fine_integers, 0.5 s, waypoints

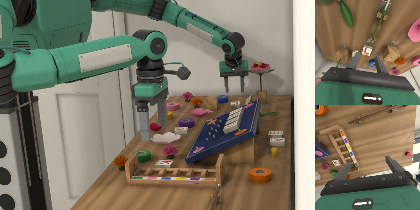R 515 -287 197, -1 -1 -100, 0 -100 1, 110. L 527 597 88, -8 36 -93, -97 -23 -1, 49. Base. Camera 972 -1443 578, -35 90 -25, 94 34 -8
51541,-28665,19724,31332,6,-102,11000,52675,59719,8769,-22537,17857,4199,4899,0,0,0

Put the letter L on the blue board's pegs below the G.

51541,-28665,19724,31438,-6,-29,11000,52152,62932,4769,-22225,18106,4314,4899,6,3,-1
